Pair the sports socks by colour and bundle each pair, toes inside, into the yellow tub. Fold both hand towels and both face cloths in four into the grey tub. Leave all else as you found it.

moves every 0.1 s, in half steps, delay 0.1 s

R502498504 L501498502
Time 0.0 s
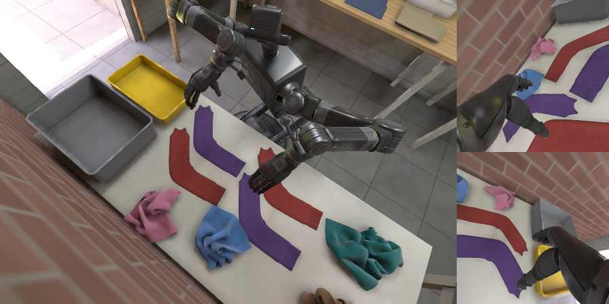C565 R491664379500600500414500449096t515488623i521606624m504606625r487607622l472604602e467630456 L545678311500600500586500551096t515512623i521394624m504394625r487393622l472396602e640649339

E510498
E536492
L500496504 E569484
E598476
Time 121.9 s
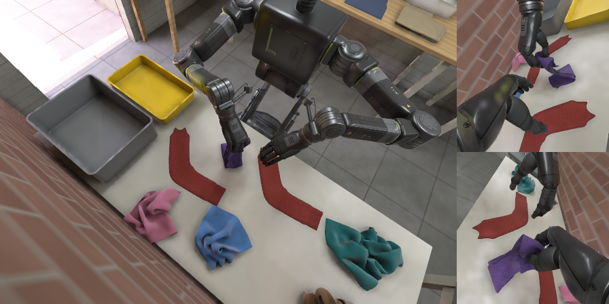C565 R521684343500600500554500416001t519545621i522563626m504559626r487554622l472556609e472666425 L556676332500600500597500523089t515505624i521401625m503401625r488401622l473401605e657638338

R507520464499520498500
R504522463497520500500 L500498503
R504526466498520501500
R503526475498518501500
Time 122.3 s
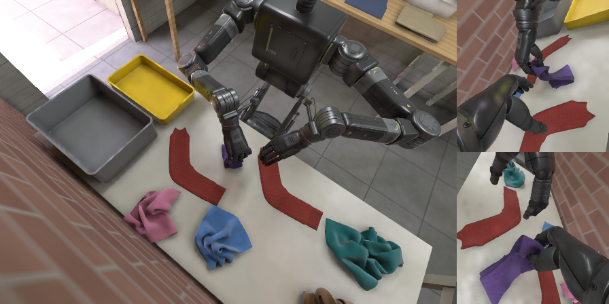C565 R522688335500600500541500409001t519545621i522563626m504559626r487554622l472556609e476667421 L556676332500600500597500523089t515505624i521401625m503401625r488401622l473401605e657638338

R502524483498516501500
R499522493500514500500
R500520500499512498500
R498522507497512500500
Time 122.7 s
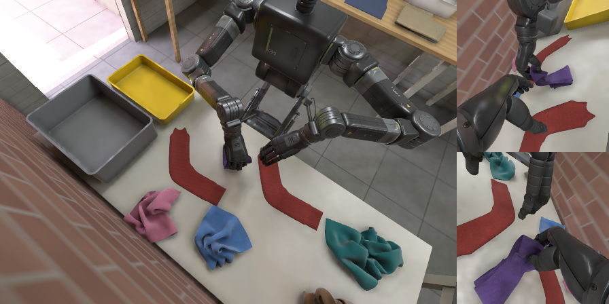C565 R523694331500600500530500405001t519545621i522563626m504559626r487554622l472556609e480668419 L556676332500600500597500523089t515505624i521401625m503401625r488401622l473401605e657638338

R499520511498510501500
R497518515500508500500
R495516519500506500500
R497510515500504500500
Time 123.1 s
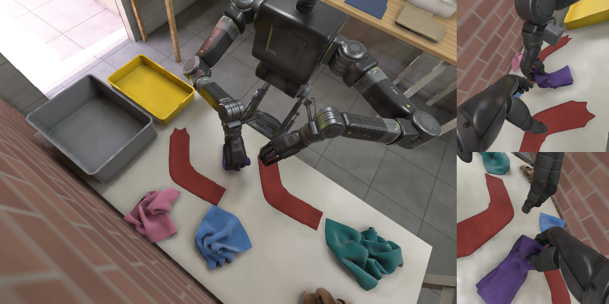C565 R523698332500600500523500403001t518545621i523563626m504559626r487554622l472556609e480672421 L556676332500600500597500523089t515505624i521401625m503401625r488401622l473401605e657638338

hold
hold
hold
hold
hold
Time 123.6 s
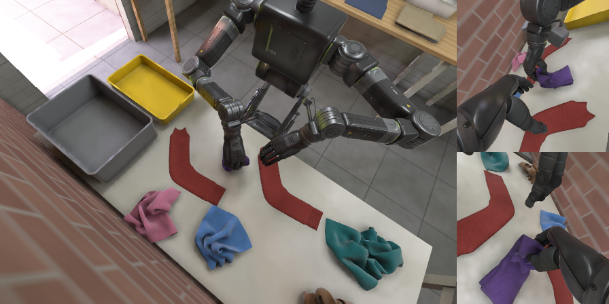C565 R522700334500600500521500402001t518545621i523563626m504559626r487554622l472556609e479673423 L556676332500600500597500523089t515505624i521401625m503401625r488401622l473401605e657638338

R498498501485502497500
R499500498471502495500
R500504500464502493500
R500504500465502494500e490538546
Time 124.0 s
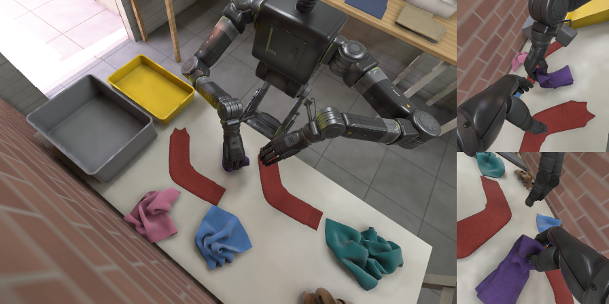C565 R522700333503599487520487403001t518545621i523563626m504559626r487554622l472556609e478676426 L556676332500600500597500523089t515505624i521401625m503401625r488401622l473401605e657638338

R498506501467502493500
R501506502468502495500t501524487
R501506504471504495500
R499506506473504495500m501489495
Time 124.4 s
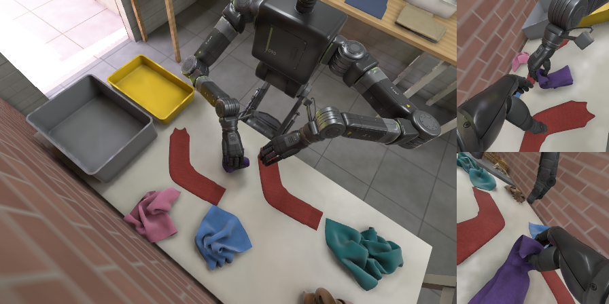C565 R523701331507593464518464409001t518546621i523563626m504560626r487554622l472556609e476685436 L556676332500600500597500523089t515505624i521401625m503401625r488401622l473401605e657638338

R498508504476502496500
R500510503478502497500
R500508503480502498500
R499508506483502498500i497477491
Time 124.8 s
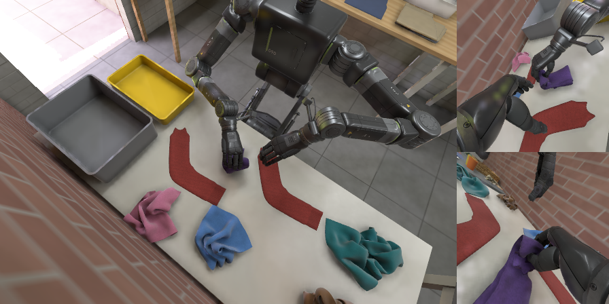C565 R523703331509586449514448416001t518546621i523563626m504560626r487554622l472556609e479692443 L556676332500600500597500523089t515505624i521401625m503401625r488401622l473401605e657638338

R499510508485502497500
R499512511486502498500
R498514517487502500500
R499514524489502499500
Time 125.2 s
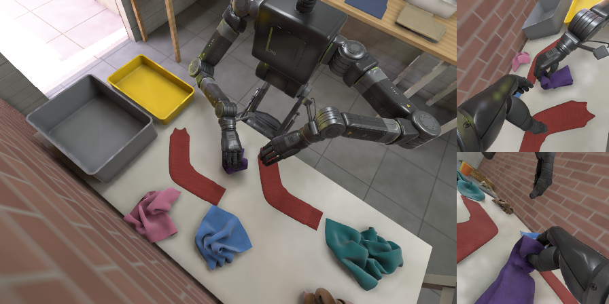C565 R522706332509580440513440421001t517546621i519564626m504560626r487554622l472556609e482698449 L556676332500600500597500523089t515505624i521401625m503401625r488401622l473401605e657638338

R497512525492502499500
R497510525494502499500
R497510525497502500500
R497508522
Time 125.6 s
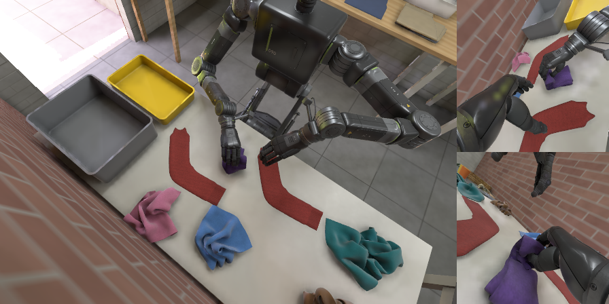C565 R522708337509577436511436424001t517546621i519564626m504560626r487554622l472556609e484702456 L556676332500600500597500523089t515505624i521401625m503401625r488401622l473401605e657638338

R496504521500502500500
R496504521
R496504524500502500500
R497504525
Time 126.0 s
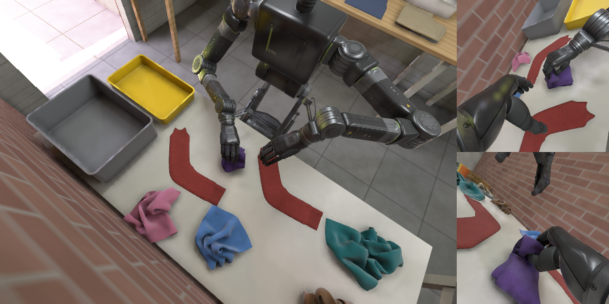C565 R521710341508577436510436424001t517546621i519564626m504560626r487554622l472556609e485704461 L556676332500600500597500523089t515505624i521401625m503401625r488401622l473401605e657638338

R497504525
R497500522
R497500515
hold
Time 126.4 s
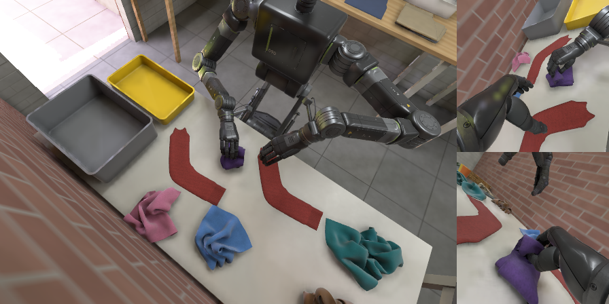C565 R520711346508577436510436424001t517546621i519564626m504560626r487554622l472556609e484704466 L556676332500600500597500523089t515505624i521401625m503401625r488401622l473401605e657638338

hold
hold
R499502508
R498506514
R498506517
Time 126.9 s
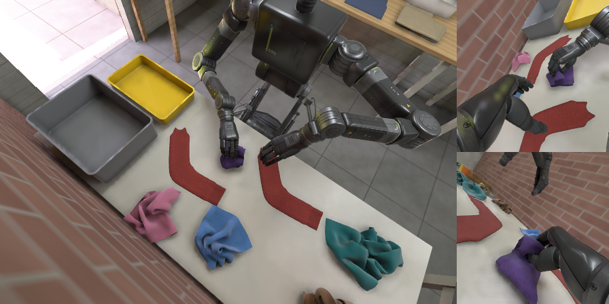C565 R520711347508577436510436424001t517546621i519564626m504560626r487554622l472556609e484705467 L556676332500600500597500523089t515505624i521401625m503401625r488401622l473401605e657638338

R497504515500502500500t502521489i501478492m501490495
R497502510t501515493i502481494m501492496
R498498507t500513495i502483495
R499498506502500499500t499507497i501486495m500494497r500501500l500501500
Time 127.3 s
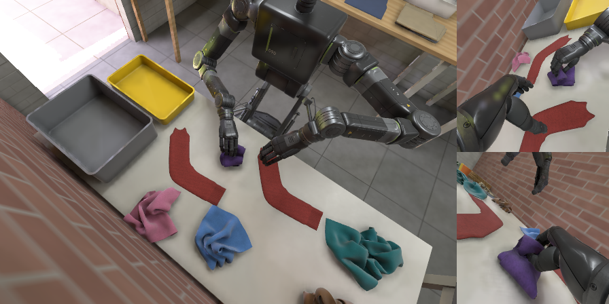C565 R520712349507577436510436424001t518546621i521564627m504560626r487554622l472556609e485705470 L556676332500600500597500523089t515505624i521401625m503401625r488401622l473401605e657638338

R499498506t498497501i499492498m500498499r500504500l500505500
R500496503503500500500t497488502i499498498m500502499r500507500l500506500
R500496503504500502500t497489502i500498499m500501499l500506500
R500496503506500501500t498487502i500504500m500505500r500507500l500507500
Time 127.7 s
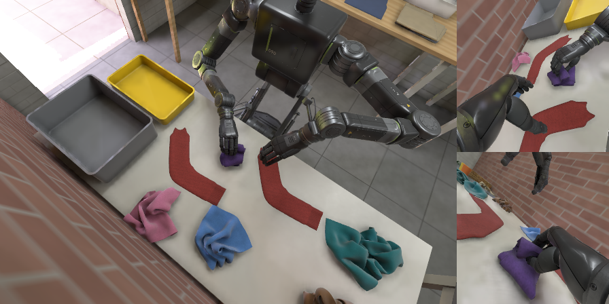C565 R520712350507578438510437423009t516537623i521561625m504561625r487560622l472561609e484705470 L556676332500600500597500523089t515505624i521401625m503401625r488401622l473401605e657638338

R498496501506500501500t499493501i500503500m500503500r500503500l500504500
R498496501506500501500t500494500i500505500m500505500r500505500l500506500
R498496504506500501500t500499500i500502500m500501500r500502500l500502500
R498494504507500499500t500496500i500505500m500505500r500505500l500506500
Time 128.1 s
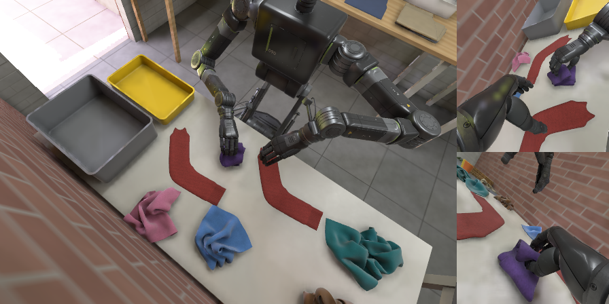C565 R520712350507580441510440420022t515528624i521565625m504565625r487565622l472567609e483704468 L556676332500600500597500523089t515505624i521401625m503401625r488401622l473401605e657638338

R499494506507500499500t500498500i500502500m500502500r500503500l500503500
R499496506508500501500t500494500i500506500m500506500r501506500l500506500
R499496506508500501500t500498500i500502500m500502500r501502500l500501500
R498494507511500501500t500494500i500506500m500506500r500505500l500505500e480482488
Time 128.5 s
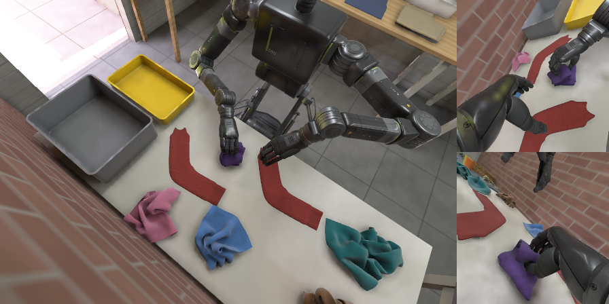C565 R520711351506584446510445417031t515524624i521570625m504570625r488571622l472573609e481702467 L556676332500600500597500523089t515505624i521401625m503401625r488401622l473401605e657638338

R497494510513500500500t500498500i500502500m500502500r500502500l500502500
R497492510514500502500t500494500i500506500m500506500r500506500l500506500
R500494510516500500500t500498500i500502500m500502500r500502500l500502500
R499492508516500500500t500494500i500506500m500506500r500506500l500506500
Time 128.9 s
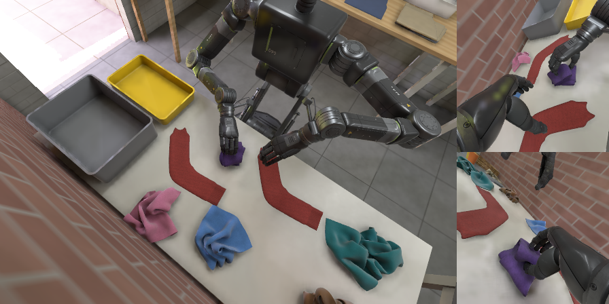C565 R519710352505588454511453412040t515520624i521575625m504575625r488575622l472577609e478699464 L556676332500600500597500523089t515505624i521401625m503401625r488401622l473401605e657638338

R498492507517500502500t500498500i500501500m500501500r500502500l500502500
R499488506515500503500t500493500i500506500m500506500r500506500l500506500
R501484504514500502500t501498500i500502500m500501500r500501500l500501500
R500482503516502500500t501493500i500506500m500506500r500506500l500506500
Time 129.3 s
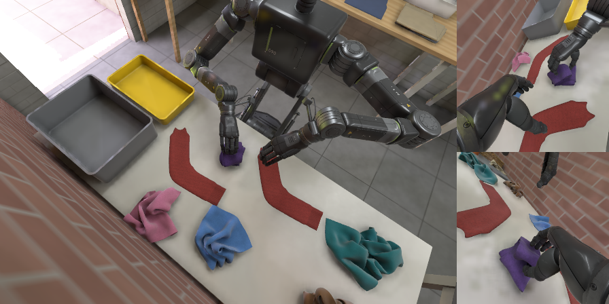C565 R519709354504593464511464408050t514515624i521580625m504580625r488580622l472583609e475696459 L556676332500600500597500523089t515505624i521401625m503401625r488401622l473401605e657638338

R498476504518504501500t500498500i500501500m500502500r500502500l500501500
R498470504518506501500t500494500i500506500m500506500r500506500l501503500
R501464504517506502500t500498500i500502500m500502500r500502500
R500462503517508502500t500494500i500506500m500506500r500506500l501504500
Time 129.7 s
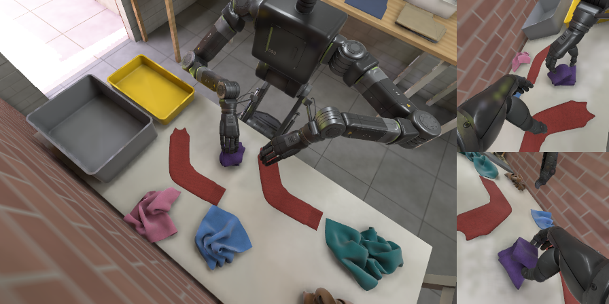C565 R519704355502597476508476403060t515510624i521584625m504584625r488585622l472586610e474692452 L556676332500600500597500523089t515505624i521401625m503401625r488401622l473401605e657638338

R500458503518508501500t500498500i500502500m500502500r500502500l500503500
R498454501520510500500t500493500i500506500m500506500r500506500l500506498
R498452501520510500500t500497500i500502500m500502500r500502500l500503499
R500448500520510500500t500494500i500506500m500506500r500506500l500506498
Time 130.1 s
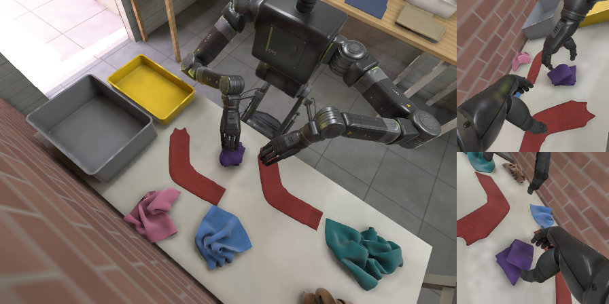C565 R519696355500599489502489401070t515504625i521589626m504589625r487590622l473590609e474687442 L556676332500600500597500523089t515505624i521401625m503401625r488401622l473401605e657638338

R500452500518510501500t500496500
R500466500513508500500
hold
hold
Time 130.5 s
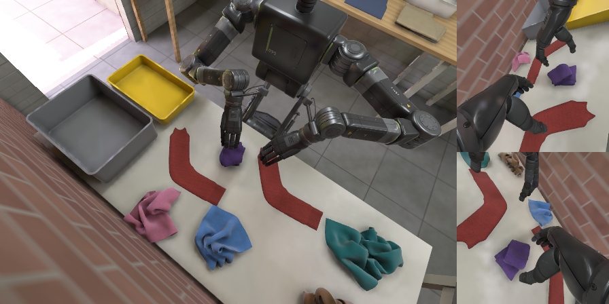C565 R519688355500600500496500400079t515500625i521594626m504594625r487595622l473595607e476680432 L556676332500600500597500523089t515505624i521401625m503401625r488401622l473401605e657638338

hold
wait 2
R500498503
R498498504
hold
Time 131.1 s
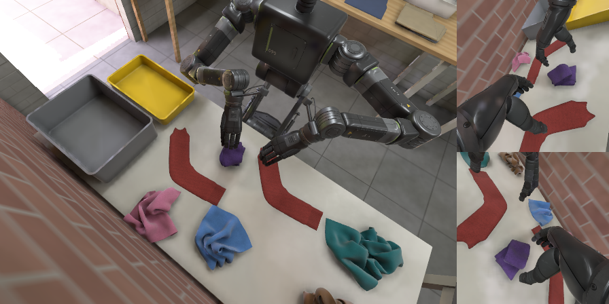C565 R519688355500600500496500400080t515499625i521594626m504594625r487595622l473595607e476680432 L556676332500600500597500523089t515505624i521401625m503401625r488401622l473401605e657638338

hold
hold
R500498500500484500500t500499500i500501500m500501500r500501500l499502499
R502498499498468501500t500498500i500502500m500502500r500502500
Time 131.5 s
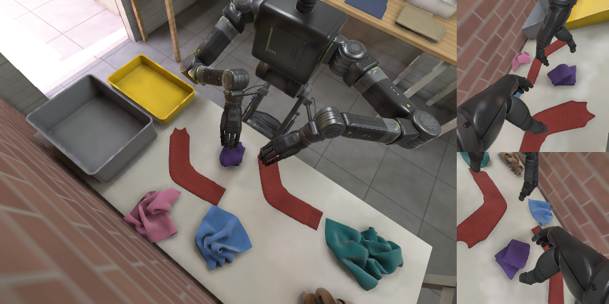C565 R519688355500600500497500400080t515499625i521594626m504594625r487595622l473595607e476680432 L556676332500600500597500523089t515505624i521401625m503401625r488401622l473401605e657638338

R499498498497460500500
R499500498499460498500i500502500m500502500r500502500l500504499
R498500497499464498500t500499500
R500500497500464500500t500499500i500501500m500502500
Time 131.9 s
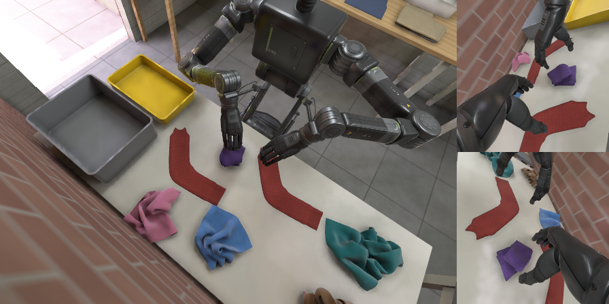C565 R519688354500600500525500403084t515497624i521597626m504596625r487597622l472596607e473679434 L556676332500600500597500523089t515505624i521401625m503401625r488401622l473401605e657638338

R500502497500464500500t500499500m500501500r500501500l500502499
R499502498499466498500t500499500i500501500m500501500r500502500l500501500
R499502498499468498500t500499500m500501500
R499504498499468498500t500498500i500502500m500502500l500501500
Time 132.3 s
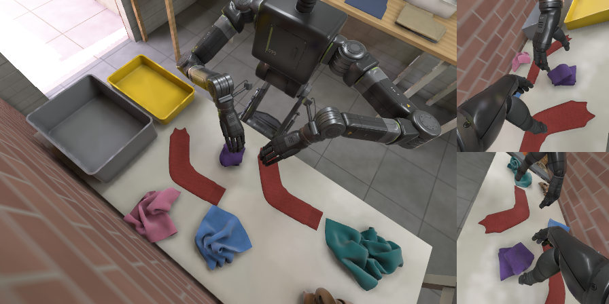C565 R519689353501600499548499412087t515496624i521598625m504598625r487599622l472599605e472677434 L556676332500600500597500523089t515505624i521401625m503401625r488401622l473401605e657638338

R499504498497468500500
R499504498498470501500m500502500r500501500l500501499
R500504500500472500500m500501500
R502506499500472500500t500499500i500501500m500501500r500502500l500503499
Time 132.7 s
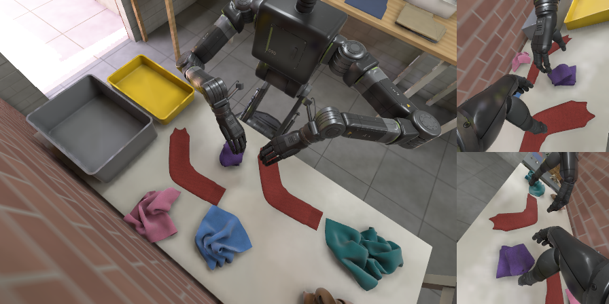C565 R519690352500600499567499426091t515494624i521600625m504600625r487600622l473597606e472676433 L556676332500600500597500523089t515505624i521401625m503401625r488401622l473401605e657638338

R500506500499474498500m500501500
R500506500500474500500t500498500i500502500m500502500r500502500l499504498
R497508500500476500500
R499508498500478500500r500502499
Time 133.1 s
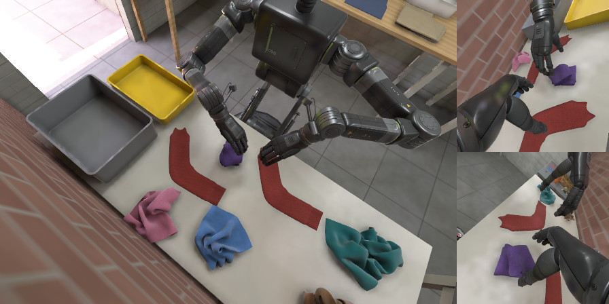C565 R519692352501600499580499440094t515492624i521602625m504601626r487602622l472601604e473675431 L556676332500600500597500523089t515505624i521401625m503401625r488401622l473401605e657638338

R500506500499480498500m500501500
R500506500499480498500t500499500i500501500m500502500l500501499
R498508501500482500500m500501500r500501500
R500510500500484500500t501498500i500501500m500502500r500501500l500502499
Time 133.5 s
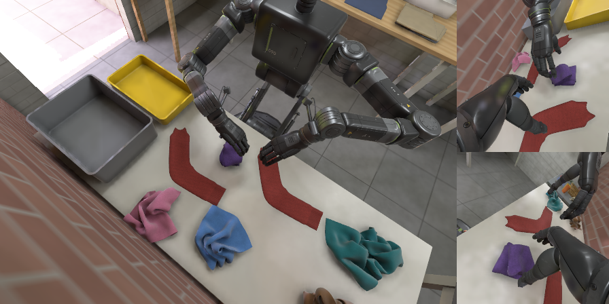C565 R519694351502600499588498453096t515491624i521603625m504603626r487603621l472601604e474675429 L556676332500600500597500523089t515505624i521401625m503401625r488401622l473401605e657638338

R500510500500486500500m500501500
R500510500500486500500i500501500m500502500r500501500
R498508501500488500500t500499500
R498510501500490500500i500502500r500502500l500501500
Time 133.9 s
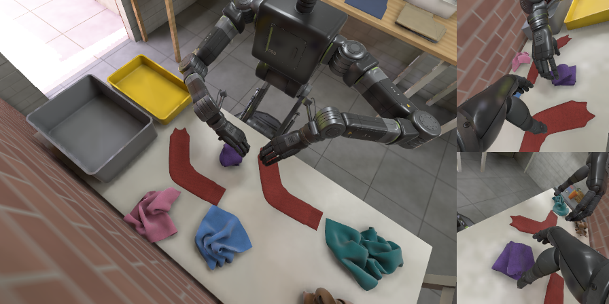C565 R519697351502600499593498462096t516490623i521604625m504604626r487604621l472603603e476674427 L556676332500600500597500523089t515505624i521401625m503401625r488401622l473401605e657638338

R500510503500492500500
R501512502500494500500t500498499i500502499m500501499r500502500
R501512502500496500500m500501500
R500512503l500502499
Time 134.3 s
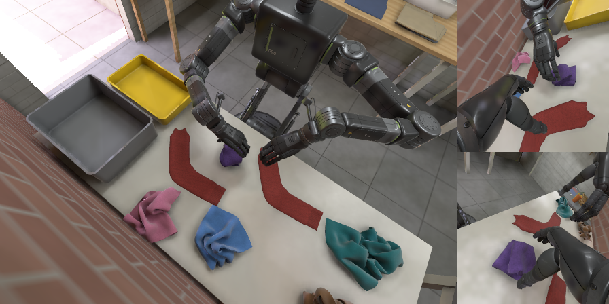C565 R519699351502600500594498467096t515489623i522605624m504605625r487607621l472603603e476675427 L556676332500600500597500523089t515505624i521401625m503401625r488401622l473401605e657638338

R500512503
R500514503
R500516503
R500520503
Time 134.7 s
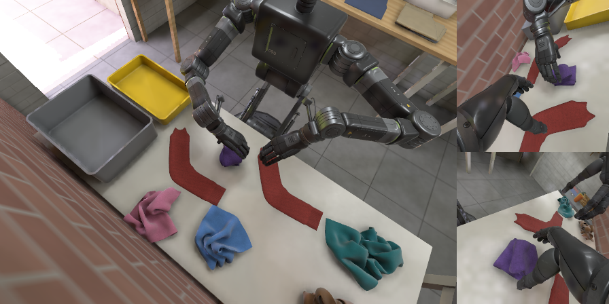C565 R519703351502600500595498467096t515488623i521605624m504606626r487607621l472604602e477676427 L556676332500600500597500523089t515505624i521401625m503401625r488401622l473401605e657638338

R500524503
R500526503
R498526501
R498528501
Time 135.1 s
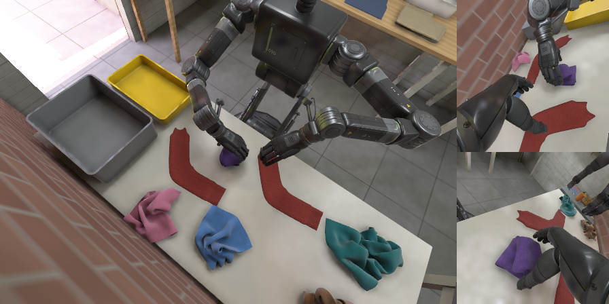C565 R519708351502600500595498467096t515488623i521605624m504606626r487607621l472604602e478678428 L556676332500600500597500523089t515505624i521401625m503401625r488401622l473401605e657638338

R500530503
R501530504
R501530502
R501530502
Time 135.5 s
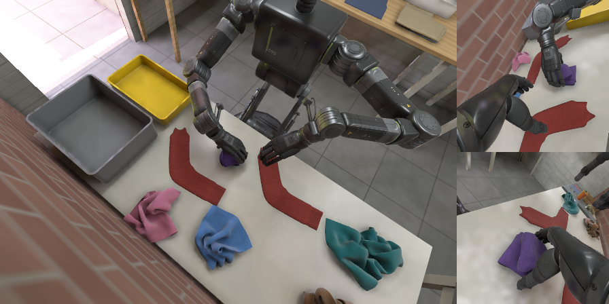C565 R519715351502600500595498467096t515488623i521605624m504606626r487607621l472604602e479681429 L556676332500600500597500523089t515505624i521401625m503401625r488401622l473401605e657638338

R500518503
hold
hold
hold
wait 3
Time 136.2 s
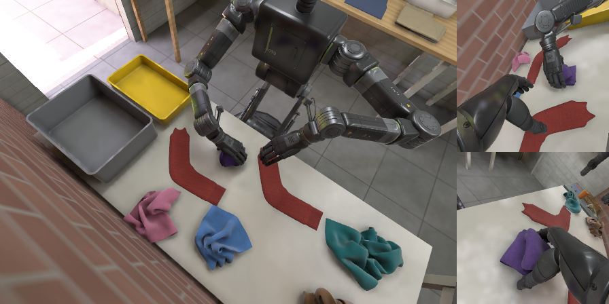C565 R519718351502600500595498467096t515488623i521605624m504606626r487607621l472604602e480682430 L556676332500600500597500523089t515505624i521401625m503401625r488401622l473401605e657638338

hold
Rt500502501i500498501m500498500r500497500l500498501
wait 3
Rt500503501i500498501m500497500r500498500
Rt500508502i500497501m500499500r500495500l500497502
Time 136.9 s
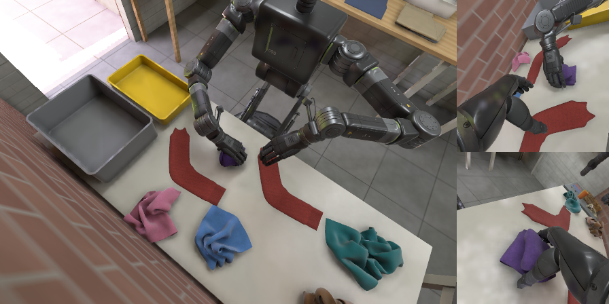C565 R519718351502600500595498467096t515489624i521604625m504604625r487604621l472602603e480682430 L556676332500600500597500523089t515505624i521401625m503401625r488401622l473401605e657638338

Rt500513503i499495501m500498500
Rt500516503i499494502m500498501l500497502
Rt500515501i500494501m500496500r500498500
Rt500512500i500495501l500499501
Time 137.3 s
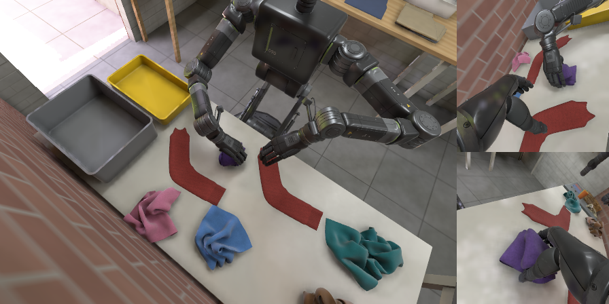C565 R519718351502600500595498467084t515501626i521598626m504602626r487600621l472599605e480682430 L556676332500600500597500523089t515505624i521401625m503401625r488401622l473401605e657638338

Rt500509500i500496501m500497500r500498500
Rt500507499i500496500m500497500r500497500l500497501
Rt500506499i500496500m500497500r500497500
Rt500506499m500497500r500497501
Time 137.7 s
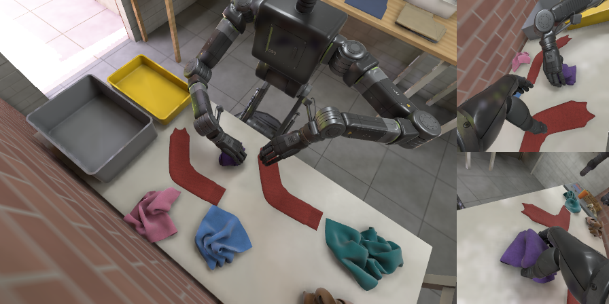C565 R519718351502600500595498467069t515511626i521592628m504598626r487597621l472596607e480682430 L556676332500600500597500523089t515505624i521401625m503401625r488401622l473401605e657638338

Rt501506499i500496499m500496500r500495501l500499500
Rt501507499i500494499m500494500r500494500l500499501
Rt501507499i500494499m500493500r500493500l500498501
Rt500504499i500496499r500494500l499500500
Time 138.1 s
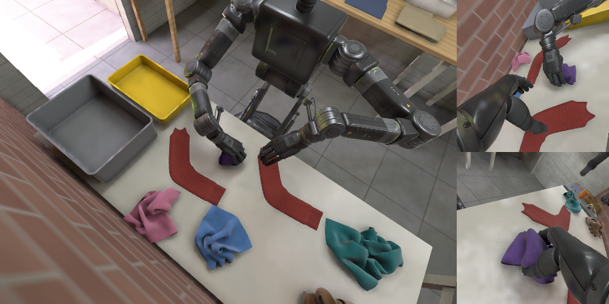C565 R519718351502600500595498467058t516517625i521586627m504593626r487592622l473591609e480682430 L556676332500600500597500523089t515505624i521401625m503401625r488401622l473401605e657638338

Rt500498499i500500499r500497500l500498500
Rt499489500i500504500m500500499r500501500l499500500
Rt499486500i500506500m500501500l500503499
Rt499487500m500501500r500502500
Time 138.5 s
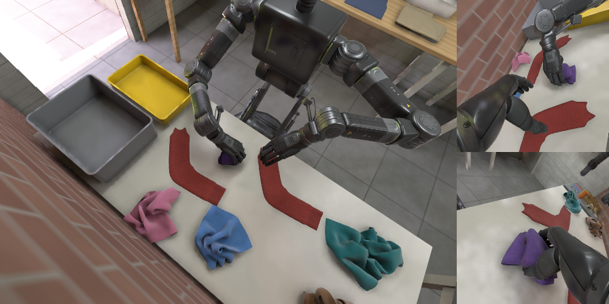C565 R519718351502600500595498467055t516516624i521585626m504588625r487587622l473587610e480682430 L556676332500600500597500523089t515505624i521401625m503401625r488401622l473401605e657638338

Rt500490499l500503499
Rt500499500i500498500m500498500r500498500l500499500
Rt500506500i501500500m500499500r500495500l500496500
Rt501514500i500497500m500498500r500496500
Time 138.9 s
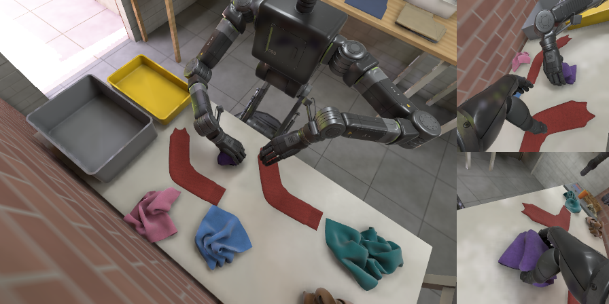C565 R519718351502600500595498467071t515503624i521589626m504589625r487589622l473590609e480682430 L556676332500600500597500523089t515505624i521401625m503401625r488401622l473401605e657638338

Rt501519499i500494500m500496499l499500499
Rt501518498i500491499m500494499r500497500l499500499
Rt500513498i500492499m500493499r500494500l499498499
Rt500506499i500494499m500493500r500492500l499496498
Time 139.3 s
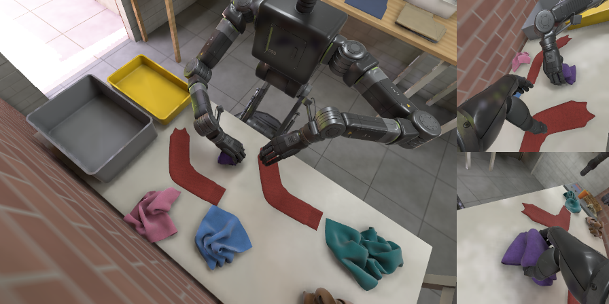C565 R519718351502600500595498467047t516521623i521582626m504584625r487585622l473583611e480682430 L556676332500600500597500523089t515505624i521401625m503401625r488401622l473401605e657638338

Rt500500501r500492500l499494498
Ri500498500m500497500l499498499
Rt500496501m500499500r500499500
Rt499492501i500501501m500501501r500503500l500503500
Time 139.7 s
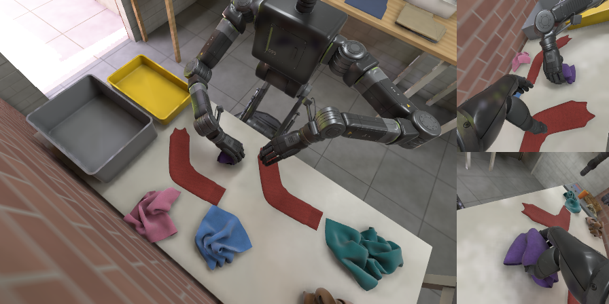C565 R519718351502600500595498467038t516525624i521577625m504577625r487576622l472577609e480682430 L556676332500600500597500523089t515505624i521401625m503401625r488401622l473401605e657638338

Rt499491501i500502501m500502501r500504500l500504500
Rt500492500
Rt500494500
Rt500495500
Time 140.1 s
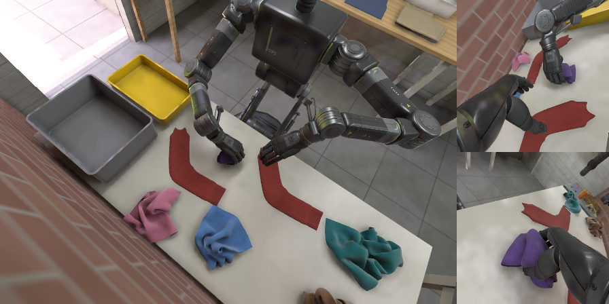C565 R519718351502600500595498467048t515516624i521579626m504579626r487579622l472581609e480682430 L556676332500600500597500523089t515505624i521401625m503401625r488401622l473401605e657638338

hold
Rt500501500i500499500m500499500r500497500l500497500
Rt500510499i500495499m500498499r500494500l500494500
Rt501517498i500492499m500496499
Rt501519497i500491499m500495499r500496500l501496500
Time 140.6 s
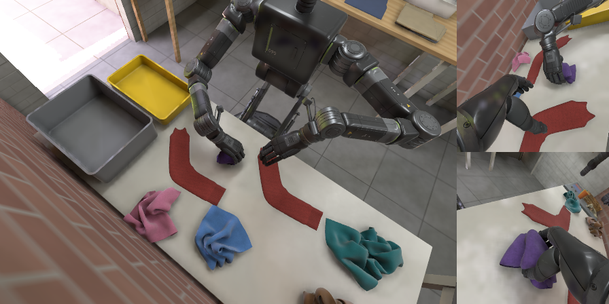C565 R519718351502600500595498467048t515515624i521578626m504578625r487577622l472578609e480682430 L556676332500600500597500523089t515505624i521401625m503401625r488401622l473401605e657638338

Rt501515498i500492499m500494500r500496500l501496500
Rt500508499i500493499m500494500r500495500l500495500
Rm500495500r500494500l500494500
Rt500501500m500496500r500494500l500495500
